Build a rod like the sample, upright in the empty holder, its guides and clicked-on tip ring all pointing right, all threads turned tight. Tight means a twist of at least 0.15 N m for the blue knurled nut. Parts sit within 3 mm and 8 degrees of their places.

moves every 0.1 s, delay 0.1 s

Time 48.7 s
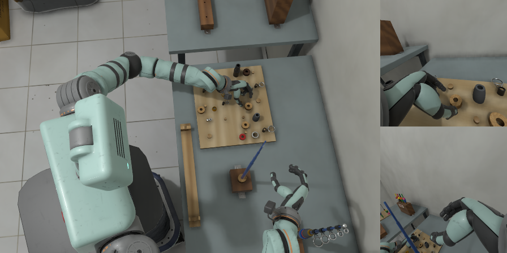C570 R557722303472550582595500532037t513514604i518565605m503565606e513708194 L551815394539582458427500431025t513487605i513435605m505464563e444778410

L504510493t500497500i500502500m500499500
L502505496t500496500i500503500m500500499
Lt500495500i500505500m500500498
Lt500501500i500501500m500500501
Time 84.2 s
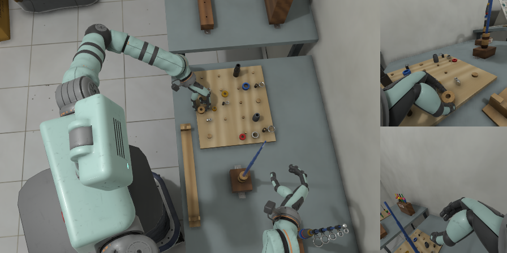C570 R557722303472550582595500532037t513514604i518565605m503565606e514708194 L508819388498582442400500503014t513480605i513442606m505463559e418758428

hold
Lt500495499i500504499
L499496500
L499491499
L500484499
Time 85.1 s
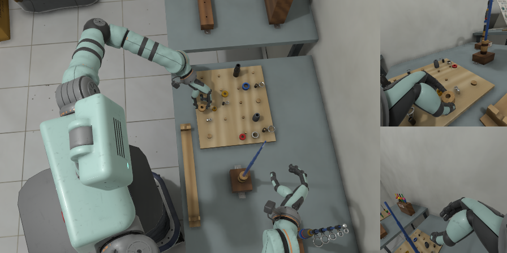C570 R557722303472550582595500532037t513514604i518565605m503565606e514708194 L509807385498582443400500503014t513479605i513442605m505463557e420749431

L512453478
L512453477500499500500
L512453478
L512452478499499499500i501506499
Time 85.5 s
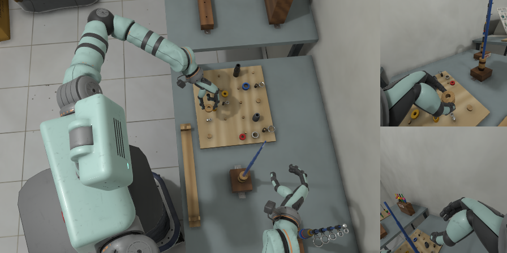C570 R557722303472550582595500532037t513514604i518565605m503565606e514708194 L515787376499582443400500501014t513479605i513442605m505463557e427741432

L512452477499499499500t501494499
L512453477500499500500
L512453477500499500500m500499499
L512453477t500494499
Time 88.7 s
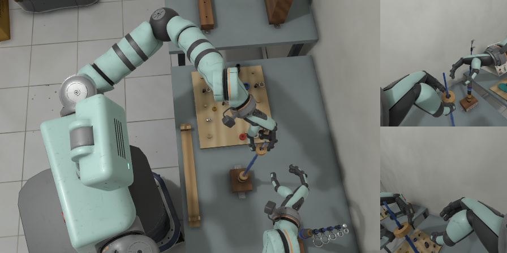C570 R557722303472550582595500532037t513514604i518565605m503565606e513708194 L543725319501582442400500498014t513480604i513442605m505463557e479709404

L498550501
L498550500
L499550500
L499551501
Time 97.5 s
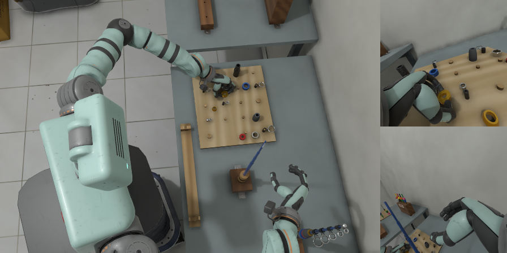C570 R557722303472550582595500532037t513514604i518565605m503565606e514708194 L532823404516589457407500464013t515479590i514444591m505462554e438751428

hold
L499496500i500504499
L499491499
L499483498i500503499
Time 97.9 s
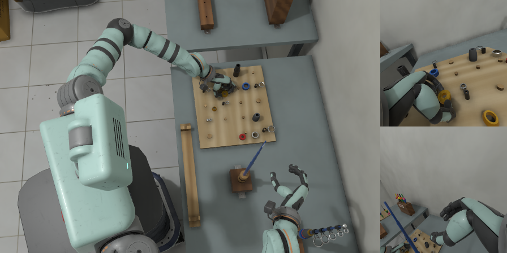C570 R557722303472550582595500532037t513514604i518565605m503565606e514708194 L532821404516589457407500464013t515479590i514443591m505462554e437750428

L499475496t499499500m500501501
L500466488m500501502
L502458478
L502455474m500500502e505482503
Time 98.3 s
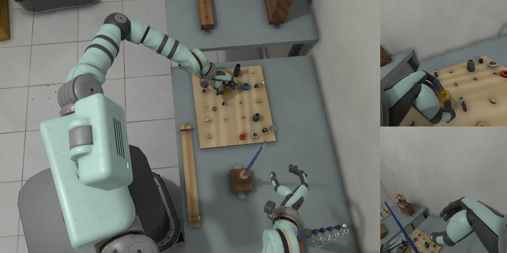C570 R557722303472550582595500532037t513514604i518565605m503565606e513708194 L532808399517589458407500464013t514479591i514443591m505463555e436744430

L502453472
L502452472t500498499
L503451472t500497499
L503452472i501504499m500500499
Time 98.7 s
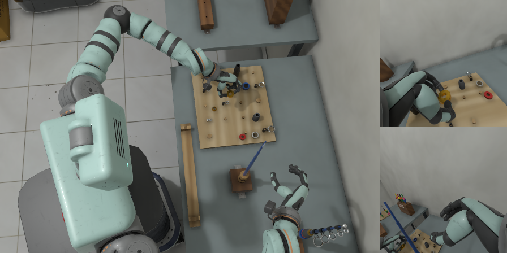C570 R557722303472550582595500532037t513514604i518565605m503565606e513708194 L534787387517589458407500464013t514479591i514443591m505463556e439736431

L502452472t500496499i501505499
L502452472500502500500m500500498
L503453471500504500500
L503453471499505500500
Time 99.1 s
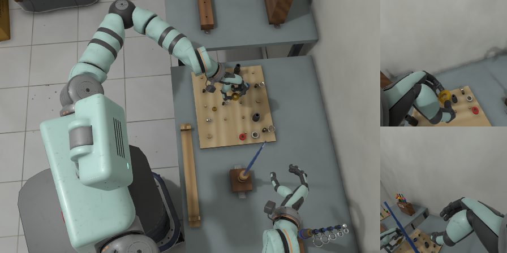C570 R557722303472550582595500532037t513514604i518565605m503565606e513708194 L536767375515589458406500467013t514479591i515444592m505463555e446728429

L503453471499506500500
L503453471500506500500
L502453470500506500500
L502454470500506500500
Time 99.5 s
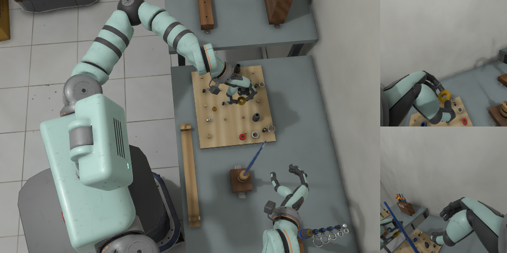C570 R557722303472550582595500532037t513514604i518565605m503565606e513708194 L538746362511589456403500475013t514479591i515444592m505463555e455718425

L503455469500506500500
L503454469499506500500
L503454469499506500500
L503455468500506499500
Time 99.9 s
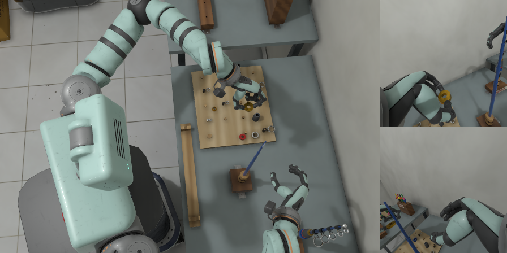C570 R557722303472550582595500532037t513514604i518565605m503565606e513708194 L540727348507589455401500484013t514479591i515444592m505463555e465707418

L503455468500506499500
L502455468500506500500
L502457467499506500500
L503464463499505499500i500504498
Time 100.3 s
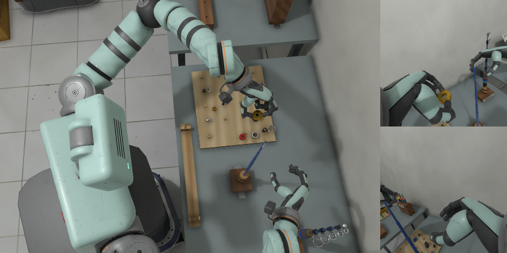C570 R557722303472550582595500532037t513514604i518565605m503565606e513708194 L541708333503589455400499493013t514479591i515444592m505463555e473696406

L503473460500505499500
L502486465
L501497474499501499500
L499500487499501499500
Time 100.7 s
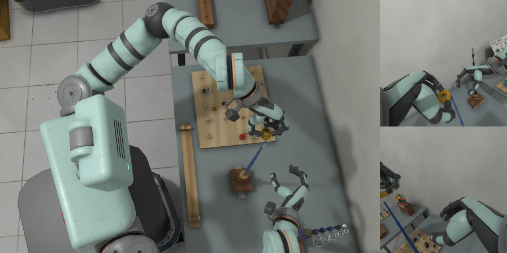C570 R557722303472550582595500532037t513514604i518565605m503565606e513708194 L543701318501589455400500498013t514479591i514444592m505463555e479691394

Lt500498499i500503499m500500501
hold
Lm500500502
hold
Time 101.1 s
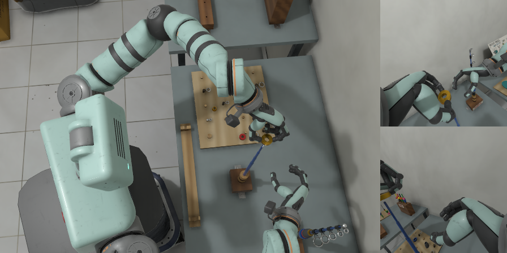C570 R557722303472550582595500532037t513514604i518565605m503565606e513708194 L543701317501589455400500499013t514479591i514444592m505463555e480691394

hold
hold
L498499502
hold
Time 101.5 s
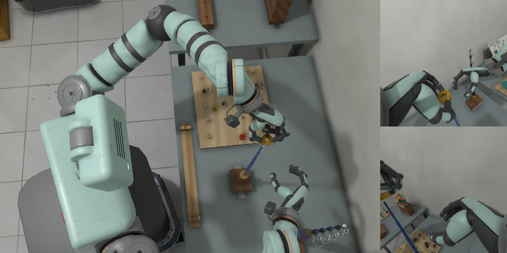C570 R557722303472550582595500532037t513514604i518565605m503565606e513708194 L543702317501589455400500499013t514479591i514444592m505463556e480691394

hold
hold
L498509500
L498521500
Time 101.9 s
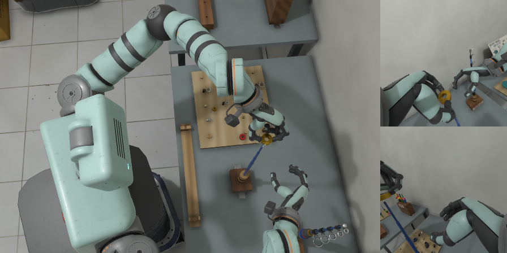C570 R557722303472550582595500532037t513514604i518565605m503565606e513708194 L543703317501589455400500499013t514479591i514444592m505463556e480692394

L499534500
L499544501
L498548501
L498548500
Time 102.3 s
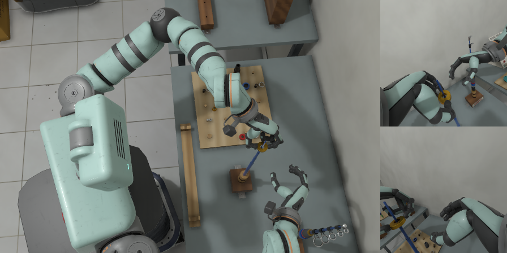C570 R557723303472550582595500532037t513514604i518565605m503565606e513708194 L543722317501589455400501499013t514479591i514444592m505463556e481702399

L498549500
L498549500
L498548501
L499548501
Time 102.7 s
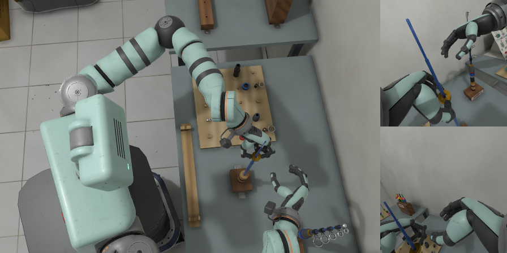C570 R557722303472550582595500532037t513514604i518565605m503565606e513708194 L543744317501589455400500499013t514479591i514444592m505463556e482715401

L499549501
L498549500
L498548500
L499549501
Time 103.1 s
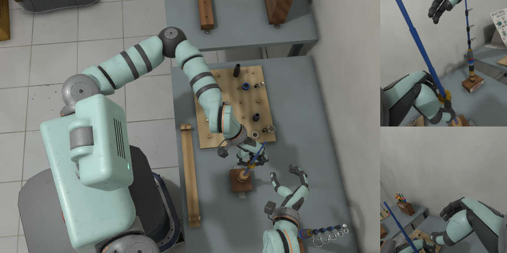C570 R557722303472550582595500532037t513514604i518565605m503565606e513708194 L543766317501589455400500499013t514479591i514444592m505463556e482730402

L499549501
L499547501
L498542500e496527496
L498536500
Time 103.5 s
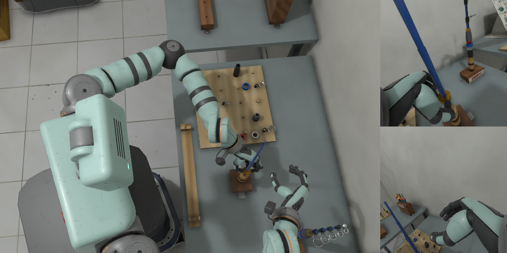C570 R557722303472550582595500532037t513514604i518565605m503565606e513708194 L543788317501589454400500499013t514479591i514444592m505463556e481744401

L498524500
L499513501i500502499
L499505501t500499500i500501500
Lt500501500i500499500
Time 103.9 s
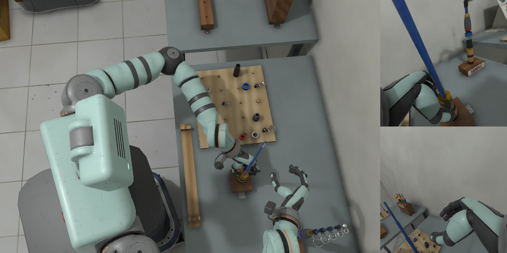C570 R557722303472550582595500532037t513514604i518565605m503565606e513708194 L543795317501589455400500499013t514479591i514443592m505463556e480749400

Lt500502500i500499500
Lt500503500i500498500
Lt500503500i500498500
Lt499505500i499494500m500500501
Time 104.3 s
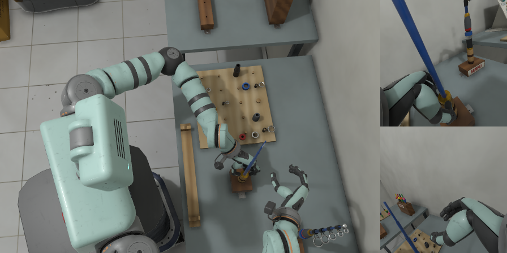C570 R557722303472550582595500532037t513514604i518565605m503565606e513708194 L543795317501589455400500499017t514482591i514441592m505463556e480749400

Lm500500503
Lm500500504
Lm500500504
Lm500500503
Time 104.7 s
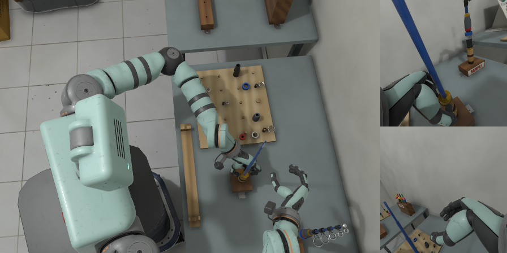C570 R557722303472550582595500532037t513514604i518565605m503565606e513708194 L543795317501589455400500499023t513486591i513436592m505463561e480749400

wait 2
Li500499501
Lt501503506i499494507
Lt501512512i499485512
Lt502521512i499480511
Lt501520507i501484505m500500501
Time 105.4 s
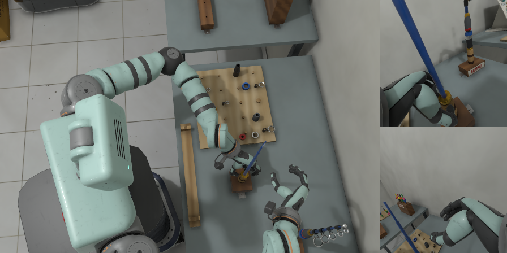C570 R557722303472550582595500532037t513514604i518565605m503565606e513708194 L543795317501589455400500499035t514492599i512425602m505463562e480749400

Lt499515502
Li501496499
hold
Lt499501500
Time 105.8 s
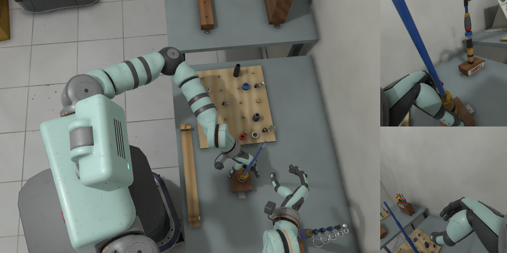C570 R557722303472550582595500532037t513514604i518565605m503565606e513708194 L543795317501589455400500499059t514510603i513414605m505463563e480749400

hold
hold
L499497512t500490501i500506501
L498495525t500488501i500511501
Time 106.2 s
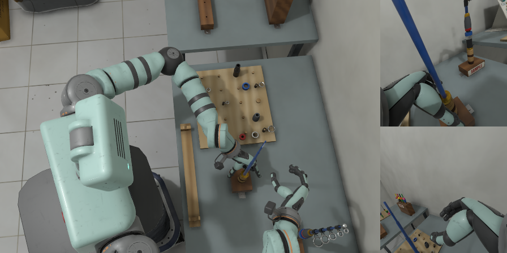C570 R557722303472550582595500532037t513514604i518565605m503565606e513708194 L543795317501589455400500499061t513511603i513411604m505463563e479749401

L497494538500498500500t500487501i500511501
L497494548500496500500i500512500
L495496551500492500500t500493500i500513500
L494499551499487500500t500495499i500513500e473495526
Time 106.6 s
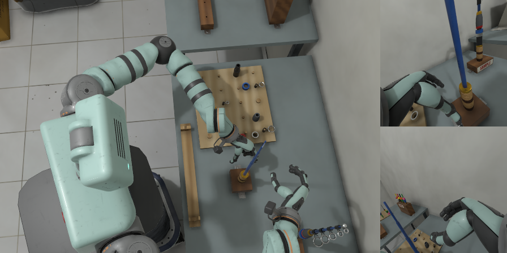C570 R557722303472550582595500532037t513514604i518565605m503565606e513708194 L542793335503589455400501494040t513496607i513425605m505463563e469745413

L494499551499483500500i500506500e473496523
L494498550500482500500t500495499i500504500
L494499549500482500500t500501500
L494499549499482499500t500496500i500507500m500500498
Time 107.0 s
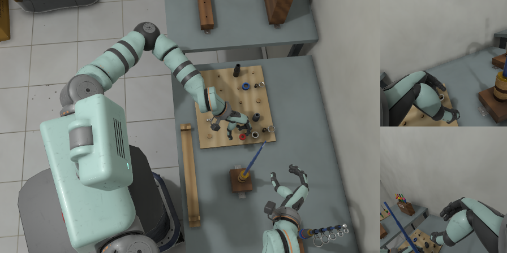C570 R557722303472550582595500532037t513514604i518565605m503565606e513708194 L540793358515589456405500469030t513491604i513435605m505463563e456744422

L494500549499482499500i500501500m500500499
L494500549500482500500t500495500m500501500
L494499549500482500500t500495500m500500501e480493510
L494498549500482499500t500497500i500503500e482492509
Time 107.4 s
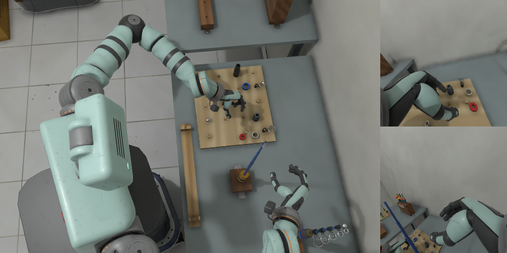C570 R557722303472550582595500532037t513514604i518565605m503565606e513708194 L538794380527588461417500445026t513488605i513437605m505464562e445742428

L494499549500482499500i500499500e483494507
L495499549500482499500t500499500i500499500
L495499549500482500500
L494499548499481500500
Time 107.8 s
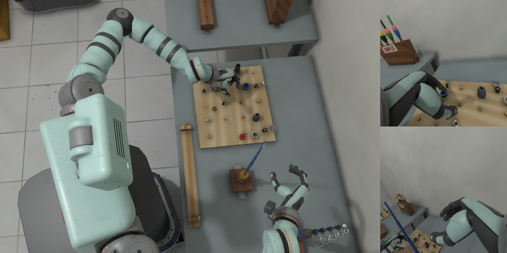C570 R557722303472550582595500532037t513514604i518565605m503565606e513708194 L536794399537587468432501426024t513486605i513437605m505463562e439740430

L494499548500481499500
L496500546500482499500
L500509539500483500500e503504499
L504516530500484500500
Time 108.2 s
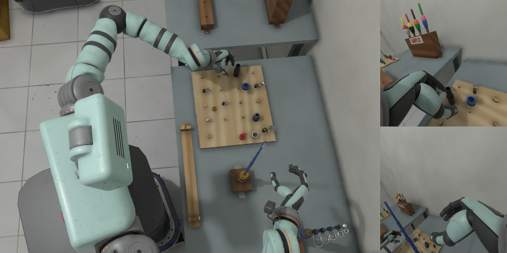C570 R557722303472550582595500532037t513514604i518565605m503565606e513708194 L534795423545587479458500409024t513486605i513436605m505463562e435739431

L507519517500489500500
L507518505500495500500
L504511499
L501503498501499499500
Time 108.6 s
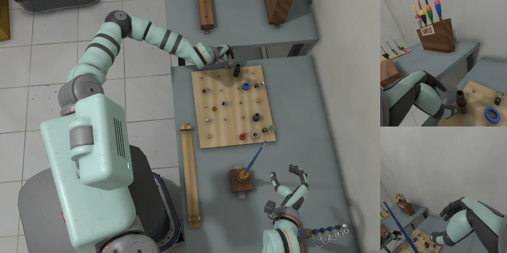C570 R557722303472550582595500532037t513514604i518565605m503565606e513708194 L537803430547587485471499404024t513486605i513436605m505463562e439745429

L499499499
hold
L499499500
L503504499
